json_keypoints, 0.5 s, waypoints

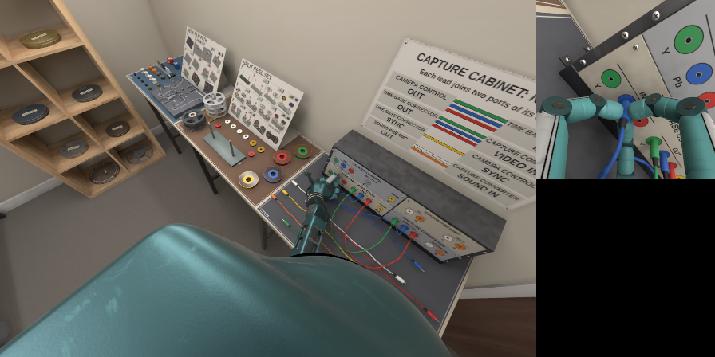R 608 145 918, 98 -7 -17, 2 -87 49, 7, tips 0 -12 136, 10 6 136, -10 6 136. Base. Camera 79 48 1614, 40 37 -84, 68 -73 0
{"arm": {"points": [490.3, 153.1, 938.7, 608.0, 156.7, 911.7, 608.6, 133.0, 925.1], "thumb": [0.0, -12.3, 135.6], "index": [10.1, 5.9, 136.3], "middle": [-10.3, 5.9, 135.5]}, "base": [0.0, 0.0, 0.000]}

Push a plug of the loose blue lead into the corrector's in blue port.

{"arm": {"points": [507.6, 151.9, 937.4, 624.7, 155.1, 908.2, 625.6, 132.6, 920.8], "thumb": [0.0, 5.6, 120.6], "index": [-12.9, -7.2, 111.4], "middle": [12.7, -8.1, 112.6]}}
